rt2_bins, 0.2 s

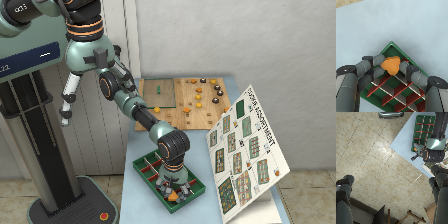R 624 -11 1379, 0 0 -100, 0 100 0, 126, tips 0 -75 146, 12 74 147, -12 74 147. L 642 179 910, 0 0 -100, -83 -55 0, 24, tips 0 21 145, 12 -20 147, -12 -20 147. Base. Camera 1073 -225 1741, -58 52 -63, 67 75 0

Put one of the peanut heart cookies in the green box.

0 128 128 128 128 128 128 0 128 128 128 128 128 128 128 128 128 128 128 127 128 128 129 237 128 128 128 128 128 128 128 128 128 128 128 128
